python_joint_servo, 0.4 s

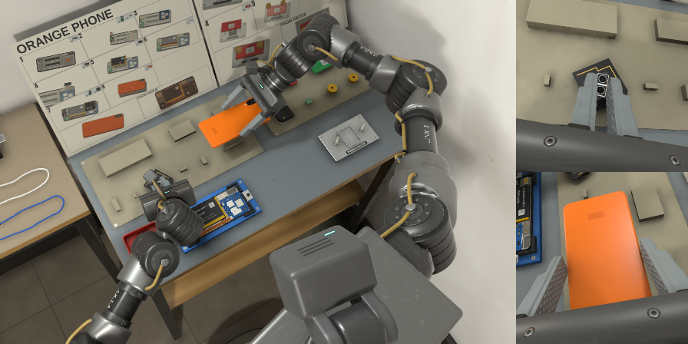R joints 55 57 -55 80 -66 24 -147, 560 -335 84, 17 74 -65, 97 -23 0, 76. L joints 43 3 -72 95 -5 -76 -117, 568 -98 50, 72 -26 -64, -35 -94 0, 11. Torso joints 784. Base. Camera 74 153 1217, 28 -34 -90, -70 -71 5
right.servo_j([0.962, 0.990, -0.955, 1.400, -1.154, 0.421, -2.574])
right.gripper.move(0.076)
left.servo_j([0.759, 0.060, -1.256, 1.660, -0.085, -1.323, -2.043])
left.gripper.move(0.011)
torso.move(0.784)
base.move(0.000, 0.000, 0.000)

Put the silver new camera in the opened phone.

right.servo_j([0.962, 0.991, -0.955, 1.400, -1.154, 0.420, -2.573])
right.gripper.move(0.066)
left.servo_j([0.648, 0.060, -1.021, 1.690, -0.455, -1.113, -2.142])
left.gripper.move(0.000)
